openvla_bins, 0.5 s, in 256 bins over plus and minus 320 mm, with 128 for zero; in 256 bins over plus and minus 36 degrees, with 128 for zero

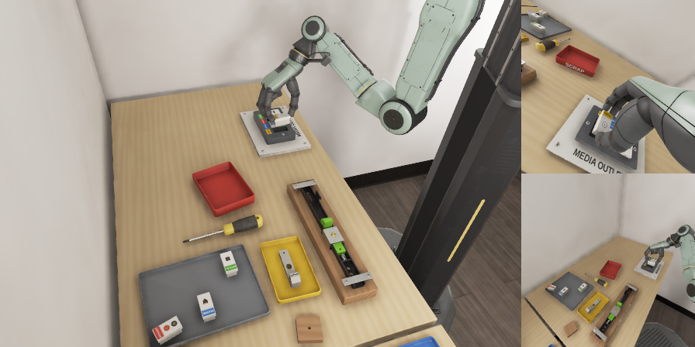R 62 -186 1212, 7 82 57, -95 22 -21, 46, tips 19 23 149, 31 88 150, 9 88 150, -14 52 67. Base. Camera 776, 1 -74 -68

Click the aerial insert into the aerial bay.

128 129 129 128 128 128 70 128 128 128 128 128 128 128 128 128 128 128 128 128 128 128
